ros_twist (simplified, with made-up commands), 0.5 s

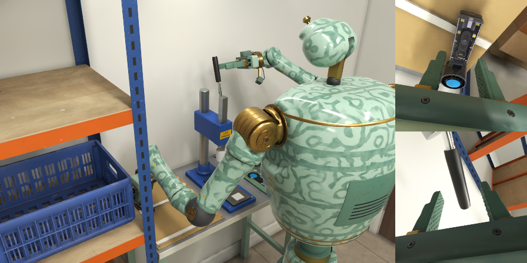R 542 82 486, 6 100 -7, -96 7 28, 55. L 420 484 60, 26 11 -96, -42 91 -1, 44. Base. Camera -699 732 930, 81 -35 -47, -39 -92 0

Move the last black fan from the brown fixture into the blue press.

right_twist: {linear: {x: 0.000, y: 0.000, z: 0.000}, angular: {x: 0.00, y: 0.00, z: 0.00}}
right_gripper: {position: 0.055}
left_twist: {linear: {x: 0.049, y: 0.022, z: -0.085}, angular: {x: 0.00, y: 0.01, z: 0.00}}
left_gripper: {position: 0.044}
cmd_vel: {linear: {x: 0.000, y: 0.000}, angular: {z: 0.000}}
